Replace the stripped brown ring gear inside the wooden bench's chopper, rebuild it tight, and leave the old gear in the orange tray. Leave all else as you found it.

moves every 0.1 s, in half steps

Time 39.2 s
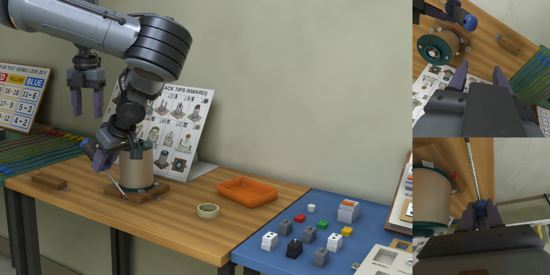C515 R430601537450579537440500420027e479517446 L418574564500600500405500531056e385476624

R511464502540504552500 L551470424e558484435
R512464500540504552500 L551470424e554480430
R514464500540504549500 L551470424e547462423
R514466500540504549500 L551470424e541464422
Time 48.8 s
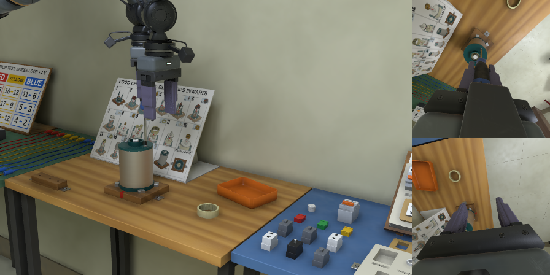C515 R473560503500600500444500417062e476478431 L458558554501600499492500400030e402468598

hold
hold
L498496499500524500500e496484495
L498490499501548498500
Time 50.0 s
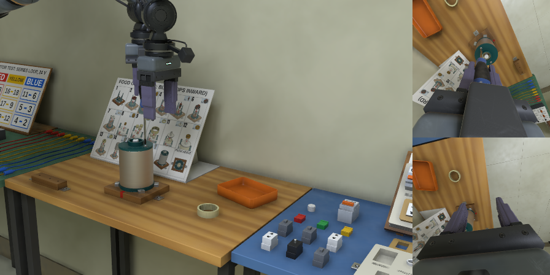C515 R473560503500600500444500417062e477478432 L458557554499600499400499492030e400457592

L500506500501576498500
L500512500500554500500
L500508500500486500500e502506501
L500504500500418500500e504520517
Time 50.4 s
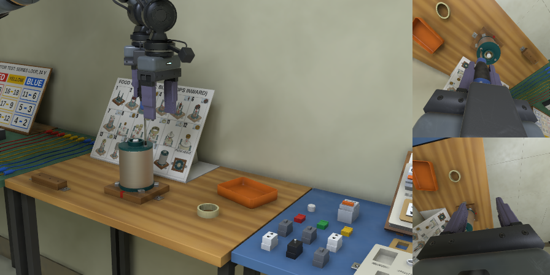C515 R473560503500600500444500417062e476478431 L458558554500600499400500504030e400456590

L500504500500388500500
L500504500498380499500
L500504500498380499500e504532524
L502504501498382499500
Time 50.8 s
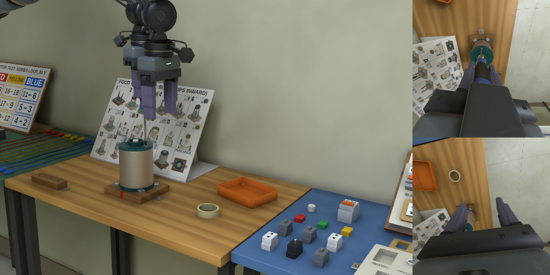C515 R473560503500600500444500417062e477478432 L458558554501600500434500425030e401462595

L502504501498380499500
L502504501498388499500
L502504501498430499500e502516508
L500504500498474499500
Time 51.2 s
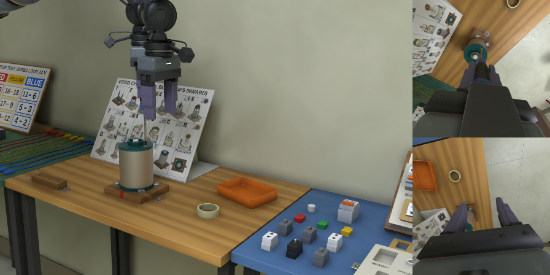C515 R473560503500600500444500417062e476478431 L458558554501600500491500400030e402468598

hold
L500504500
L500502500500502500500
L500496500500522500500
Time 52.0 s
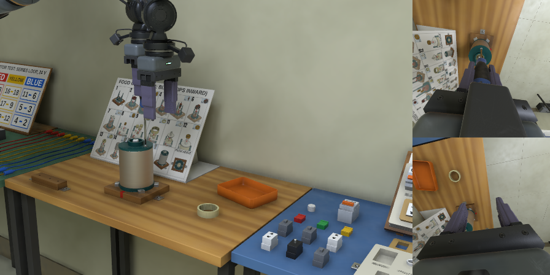C515 R473559503500600500444500417062e476478431 L458557554500600499430500428030e401464596

L500498500500616500500
L500500500500616500500e493466477
L500500500500616500500
L500498500500616500500
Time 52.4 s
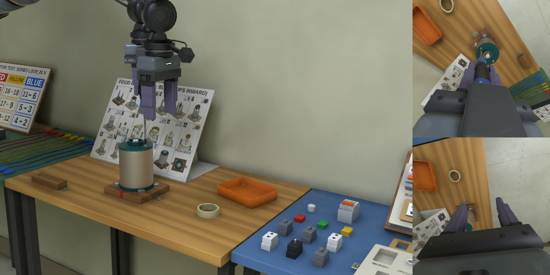C515 R473560503500600500444500417062e476478431 L458557554499600499400499510030e400456591

L500500500500616500500e492468471
L500500500500616500500
L500498500500616500500
L500498500498618499500
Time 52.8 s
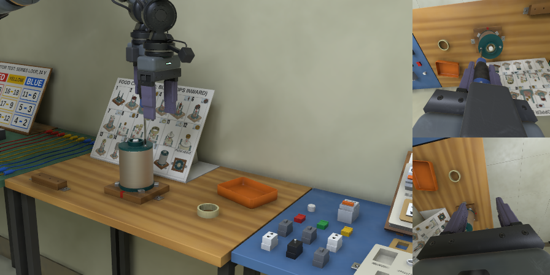C515 R473560503500600500444500417062e476478431 L458557554499600500446499584030e398450584

L499500502498618499500e496482481
L499500502500616500500e498492492
L500500500501616498500e501500498
L501500498500616500500e501502503
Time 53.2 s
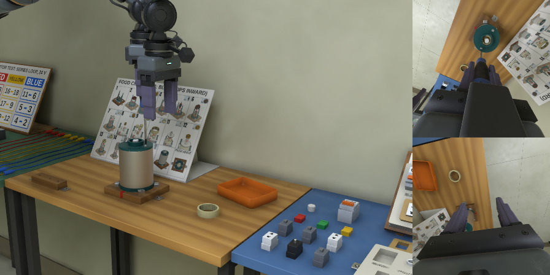C515 R473560503500600500444500417062e477478432 L458557554500600501532499595030e398447582

L500500500500616500500e501502503
L502500501500616500500e499500502
L500498500500618500500e498498499
L500498500500618500500e498496499
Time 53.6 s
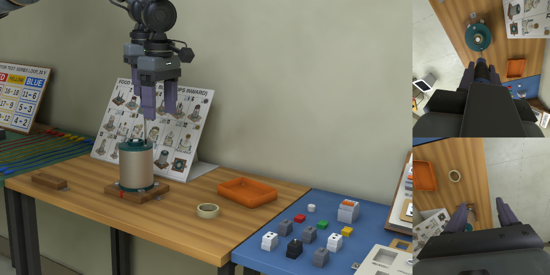C515 R473560503500600500444500417062e476478431 L458557554500600501594499534030e397447582

L500500500500612500500e501504506
L500508500500592500500e506516516
L500512500500560500500e509526523
L502508501500488500500e510530525
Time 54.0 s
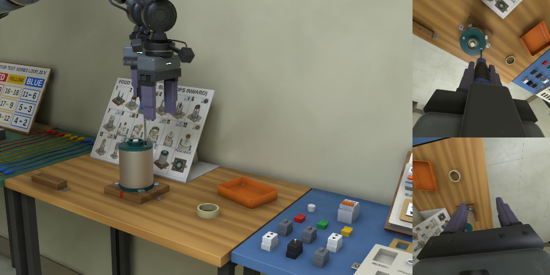C515 R473560503500600500444500417062e477478432 L458558554501600501598500480030e398450585

L500504500500418500500
L500504500500386500500
L500504500498382499500
L500504500498382499500
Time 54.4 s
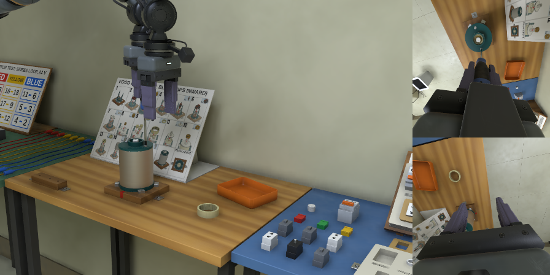C515 R473560503500600500444500417062e476478431 L458558554500600501581500558030e400457590

L500504500498380499500
L500504500500380500500e505526518
L500504500500382500500
L500504500500380500500
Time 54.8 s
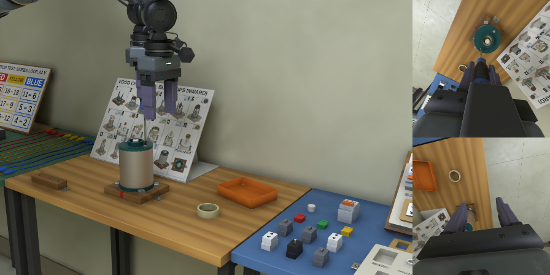C515 R473560503500600500444500417062e477478432 L458558554499600501505499600030e402463594

L500504500500380500500e501516510
L500504500500382500500e498506506
L500504500500380500500e500504504
L500504500500380500500e500508507
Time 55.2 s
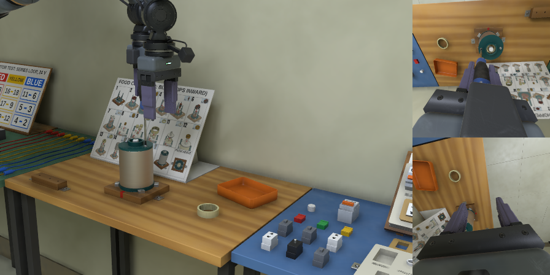C515 R473559503500600500444500417062e477478432 L458558554499600499425500566030e402466596

L500504500500382500500e500504504
L500504500500382500500e500506504
L500504500500380500500e501504503
L498504499500380500500e502504501
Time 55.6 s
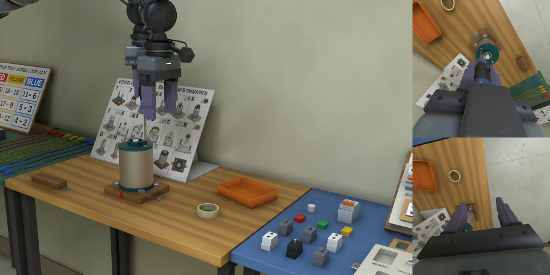C515 R473559503500600500444500417062e477478432 L458558554500600499402499482030e402467597

L500504500500382500500e501504503
L500504500500382500500e500500500
L500504500500380500500e502504501
L498504499500380500500e500500500
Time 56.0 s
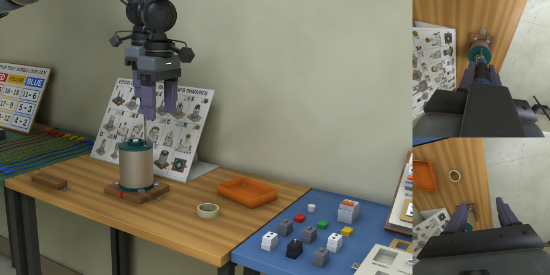C515 R473559503500600500444500417062e477478432 L458558554501600499453500412030e402467598

L500504500500388500500
L500504500500432500500
L500504500500476500500
hold
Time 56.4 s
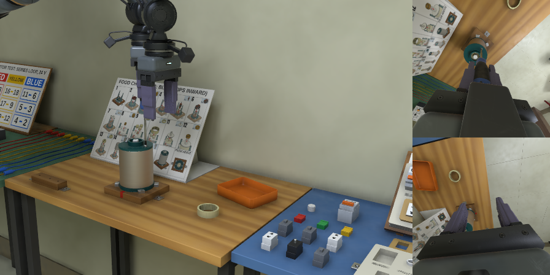C515 R473560503500600500444500417062e477478432 L458558554501600500492500400030e402469598

hold
L500496500500522500500e497488498
L500490500500548500500
L500490500500578500500e492470490
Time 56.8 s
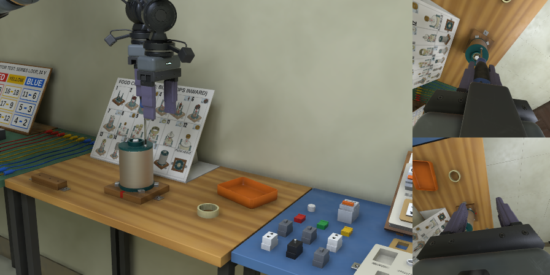C515 R473560503500600500444500417062e477478432 L458557554501600499466500406030e402466597

L498496499500604500500e493466486
L501498498500616500500
L501500498500616500500
L500500500500616500500e491466480
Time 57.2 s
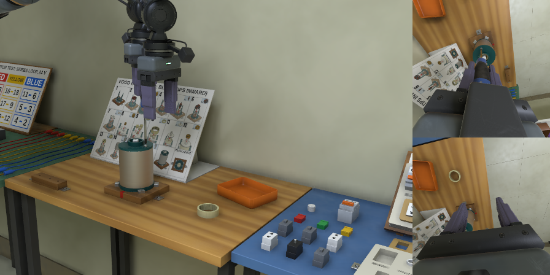C515 R473560503500600500444500417062e476478431 L458557554500600499406499465030e401460594

L499498502500616500500
L500498500500616500500
L500500500498616499500e491466473
L500500500498616499500
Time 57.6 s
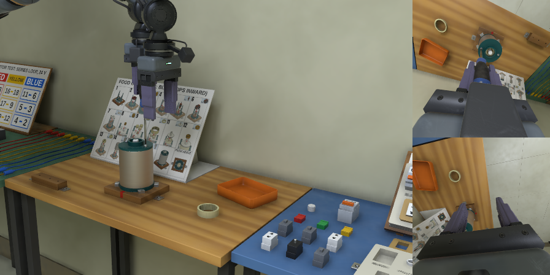C515 R473559503500600500444500417062e476478431 L458557554499600499414500552030e399452588

L500498500500616500500
L500498500500618500500
L500500500500618500500e496484481
L499500502500616500500e499496494
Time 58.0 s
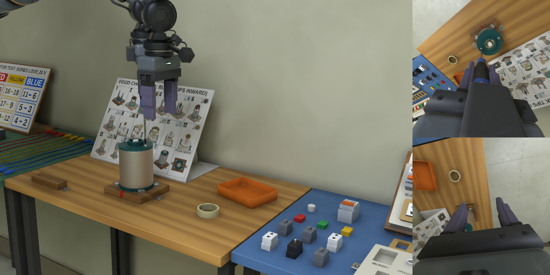C515 R473559503500600500444500417062e477478432 L458557554499600500488499599030e398447582

L500500500498616499500e499500502
L502500501498616499500e501502503
L502500501500616500500e501502503
L500500500500616500500e499500502
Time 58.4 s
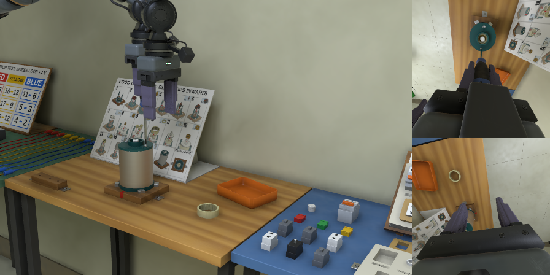C515 R473560503500600500444500417062e476478431 L458557554499600501569500572030e398448582

L500498500500616500500e498496496
L500498500500618500500e498496499
L500502500500614500500e500504507
L500508500500594500500e505516518
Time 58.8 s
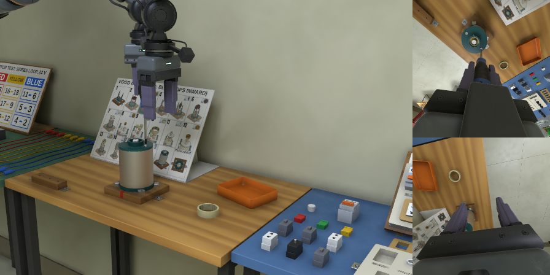C515 R473560503500600500444500417062e476478431 L458557554500600501600500494030e397447583

L500512500500560500500e509526523
L500508500500486500500e510528525
L500504500500418500500
L500504500500388500500
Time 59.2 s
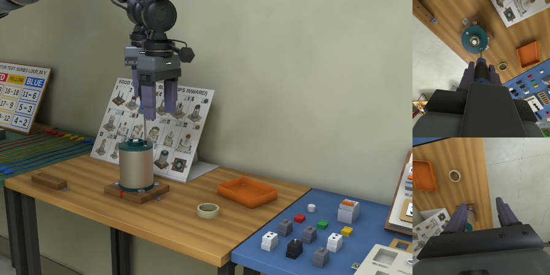C515 R473559503500600500444500417062e476478431 L458558554500600501598500518030e400453588

L500504500500382500500
L500504500498380499500
L500504500498380499500
L500504500500382500500e505528518
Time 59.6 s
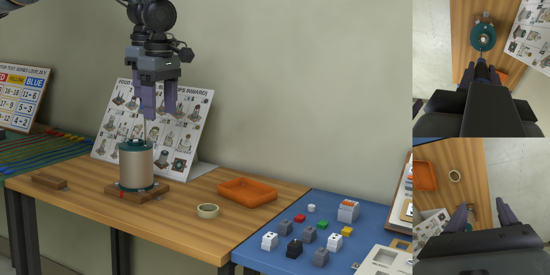C515 R473560503500600500444500417062e477478432 L458558554499600501547500588030e401461593

L500504500500382500500
L500504500500382500500e504526517
L500504500500380500500e503524514
L500504500500380500500e500510507
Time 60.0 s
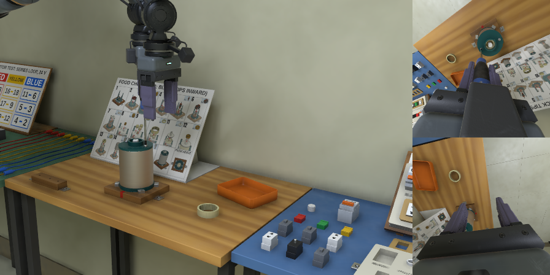C515 R473560503500600500444500417062e477478432 L458558554499600500461500592030e402466596

L500504500500382500500e498500503
L500504500500382500500e498504506
L500504500500380500500e500504504
L500504500500380500500e500504504
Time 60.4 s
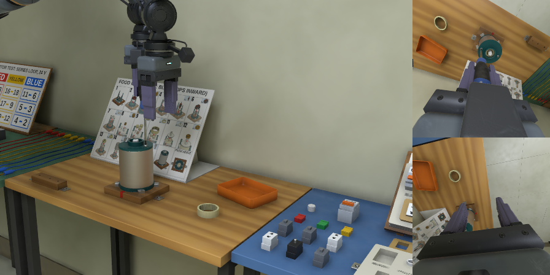C515 R473560503500600500444500417062e476478431 L458558554499600499404500526030e402466597

L498504499500382500500e501504503
L498504499502382501500e500502500
L500504500500382500500e502504501
L500504500500382500500e500500500
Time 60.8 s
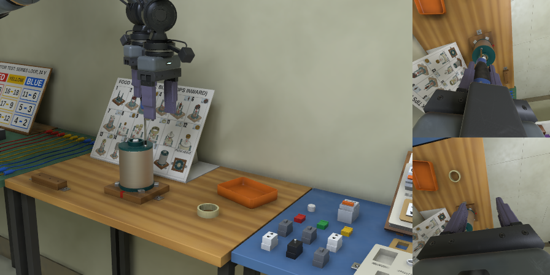C515 R473559503500600500444500417062e476478431 L458558554500600499419500441030e402467598

L500504500500380500500e502504501
L500504500500382500500e500500500
L500504500500390500500
L500504500500430500500
